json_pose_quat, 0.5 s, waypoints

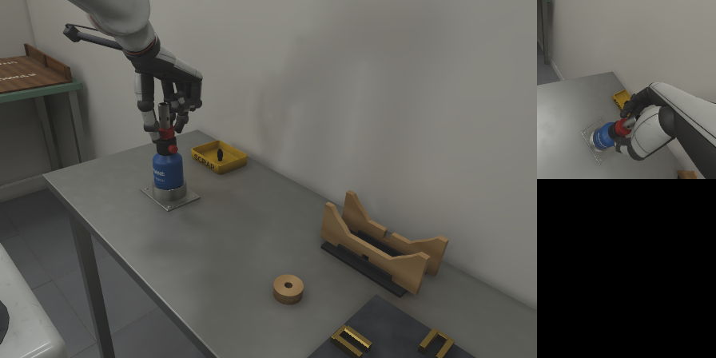R 534 199 170, 0 -2 -100, 90 43 -1, 45, tips 21 33 177, 34 100 178, 9 100 178, -14 57 94, -30 56 84. Base. Camera 103 -529 525, 63 60 -50, 71 -70 5
{"arm": {"position": [0.534, 0.199, 0.170], "rotation": [0.004, 0.533, 0.846, -0.008], "gripper": 0.045, "thumb": [0.021, 0.033, 0.177], "index": [0.034, 0.100, 0.178], "middle": [0.009, 0.100, 0.178], "ring": [-0.014, 0.057, 0.094], "little": [-0.030, 0.056, 0.084]}, "base": [0.000, 0.000, 0.000]}

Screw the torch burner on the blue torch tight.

{"arm": {"position": [0.534, 0.200, 0.171], "rotation": [0.001, 0.274, 0.962, -0.002], "thumb": [0.022, 0.033, 0.177]}}
